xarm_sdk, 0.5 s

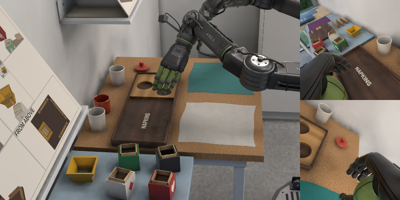R 581 -194 104, -1 0 -100, 97 -26 -1, 42, tips 15 19 124, 21 75 125, 4 76 125, -12 76 122, -27 78 110. L 655 129 127, 35 -3 -94, -23 -97 -6, 79, tips 15 0 124, 21 -94 125, 4 -94 125, -12 -95 122, -28 -94 107. Base. Camera 440 1565 937, 15 -84 -52, -99 -14 -6
right.set_servo_cartesian([580.9, -194.3, 104.1, -179.7, 0.4, 75.2])
right.set_gripper_position(371)
right.move_thumb(15.1, 18.7, 124.5)
right.move_index(21.0, 75.4, 125.2)
right.move_middle(4.1, 75.7, 125.2)
right.move_ring(-12.4, 75.9, 121.8)
right.move_little(-27.1, 78.0, 109.6)
left.set_servo_cartesian([654.9, 129.3, 126.6, -176.5, -20.2, -14.5])
left.set_gripper_position(704)
left.move_thumb(15.0, 0.3, 124.5)
left.move_index(21.0, -94.0, 125.0)
left.move_middle(4.1, -94.3, 125.4)
left.move_ring(-12.4, -95.2, 121.6)
left.move_little(-27.7, -94.1, 107.4)
base.move(0.0, 0.0, 0.0)

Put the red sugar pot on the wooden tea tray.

right.set_servo_cartesian([581.4, -194.4, 104.0, -179.6, 0.4, 75.1])
right.set_gripper_position(372)
right.move_thumb(15.1, 18.4, 124.5)
right.move_index(21.0, 76.1, 125.4)
right.move_ring(-12.5, 75.7, 121.8)
left.set_servo_cartesian([655.5, 129.4, 126.5, -176.4, -20.2, -14.5])
left.set_gripper_position(703)
left.move_thumb(15.1, 0.5, 124.4)
left.move_index(21.0, -94.2, 125.0)
left.move_middle(4.1, -95.2, 125.4)
left.move_ring(-12.5, -95.0, 121.7)
left.move_little(-28.0, -95.8, 107.2)
base.move(116.8, 9.2, -1.0)
